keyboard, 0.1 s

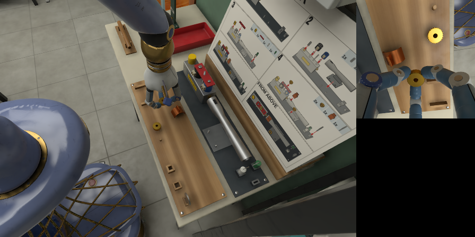R -36 533 367, 1 100 -3, -96 2 29, 20, tips 0 -17 147, 15 9 146, -16 9 146. Base. Camera 593, 2 87 50, 100 -2 0

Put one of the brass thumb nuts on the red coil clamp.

> d17 r12 w12 k1 q4 x15 thumb 0 2 0 index -1 -1 -1 middle 2 -1 -1
